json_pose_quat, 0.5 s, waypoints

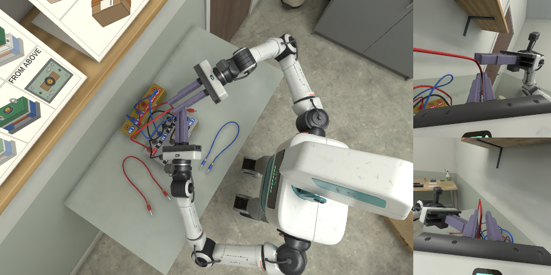R 540 -137 408, 71 65 -27, 68 -74 0, 22. L 520 -138 358, 25 -96 10, -87 -18 47, 5. Base. Camera 371 91 1085, 6 -22 -97, -97 -24 0
{"right": {"position": [0.540, -0.137, 0.408], "rotation": [0.218, -0.744, -0.290, -0.562], "gripper": 0.022}, "left": {"position": [0.520, -0.138, 0.358], "rotation": [0.582, 0.614, -0.269, 0.460], "gripper": 0.005}, "base": [0.000, 0.000, 0.000]}

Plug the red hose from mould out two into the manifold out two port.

{"right": {"position": [0.518, -0.157, 0.411], "rotation": [0.215, -0.751, -0.297, -0.549], "gripper": 0.040}, "left": {"position": [0.520, -0.138, 0.359], "gripper": 0.000}}
